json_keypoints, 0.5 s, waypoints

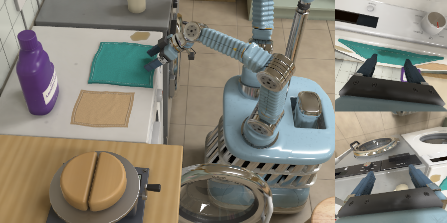R 388 -283 943, 26 0 -97, 0 100 0, 94. L 521 122 881, 76 -2 -64, 3 100 0, 75. Camera 354 1436 2011, 5 -68 -73, -100 -8 0
{"right": {"points": [357.2, -283.0, 1058.8, 388.4, -340.1, 942.9, 388.6, -226.1, 942.9]}, "left": {"points": [429.6, 124.7, 958.3, 522.5, 169.9, 881.0, 520.1, 74.9, 881.0]}}

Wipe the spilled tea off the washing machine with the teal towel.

{"right": {"points": [357.1, -282.9, 1058.9, 388.3, -340.0, 943.0, 388.5, -226.0, 943.0]}, "left": {"points": [429.3, 125.4, 946.9, 522.3, 170.4, 869.5, 519.8, 75.4, 869.6]}}
